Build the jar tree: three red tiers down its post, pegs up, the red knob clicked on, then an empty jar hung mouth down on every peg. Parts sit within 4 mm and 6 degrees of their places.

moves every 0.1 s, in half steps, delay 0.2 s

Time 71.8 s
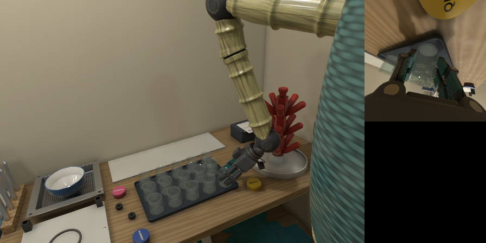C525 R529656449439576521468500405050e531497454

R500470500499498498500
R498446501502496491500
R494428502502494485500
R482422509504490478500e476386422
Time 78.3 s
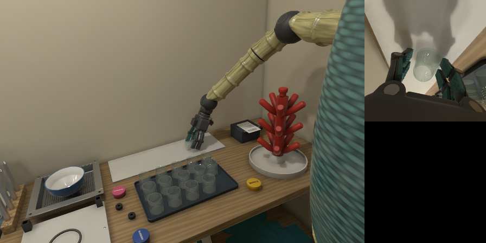C525 R499658525457589485533500406066e600525491

hold
hold
R500500500500500500475
R500500500
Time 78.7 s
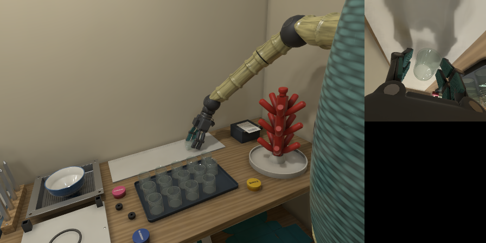C525 R499658525452586484533500406066e605528491

hold
hold
hold
hold
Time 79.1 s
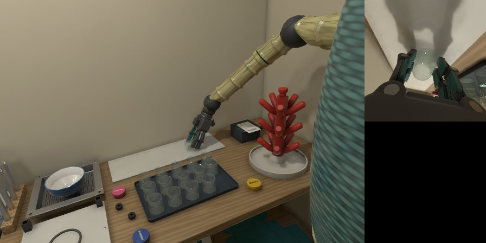C525 R499658525452586484533500406050e605528491

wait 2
R499486498
R501470498499500498500
R504448499500496492500
R508434498498492484500
R520436498497490474500
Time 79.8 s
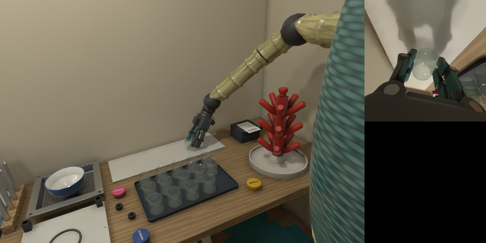C525 R499655525453587484533500406050e605525491

R535450499497486466500
R546462500496486464500e462450490
R554470501496486464500
R563478501496486464500
